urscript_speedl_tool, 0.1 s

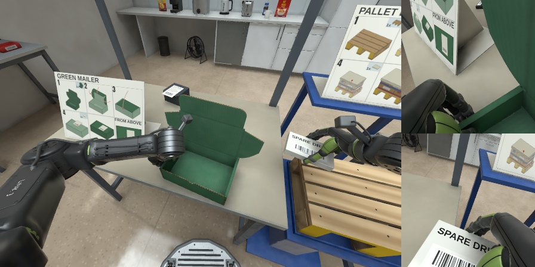R 352 385 293, -29 93 24, 53 -5 85, 85, tips 15 -3 125, 24 96 125, 6 97 126, -11 43 56, -22 42 51. L -118 490 328, 21 97 14, 87 -12 -48, 5, tips 15 -37 124, 20 -57 125, 4 -57 125, -13 -56 122, -27 -54 109. Base. Head 1 47. Camera 549, 0 73 68, 100 0 0

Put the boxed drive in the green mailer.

speedl(in_tool([-0.089, -0.030, -0.044, -0.03, 0.00, 0.05]), a=5) # right
rq_move(70) # right
set_thumb([0.000, 0.000, 0.000]) # right
set_index([0.000, 0.000, 0.000]) # right
set_middle([0.000, 0.000, 0.000]) # right
set_ring([0.000, 0.000, 0.000]) # right
set_little([0.000, 0.000, 0.000]) # right
speedl(in_tool([0.135, 0.102, 0.042, -0.01, 0.05, -0.22]), a=5) # left
rq_move(255) # left
set_thumb([0.000, 0.000, 0.000]) # left
set_index([0.000, 0.000, 0.000]) # left
set_middle([0.000, 0.000, 0.000]) # left
set_ring([0.000, 0.000, 0.000]) # left
set_little([0.000, 0.000, 0.000]) # left
set_base([0.000, 0.000, 0.00])
set_head([0.00, 0.00])
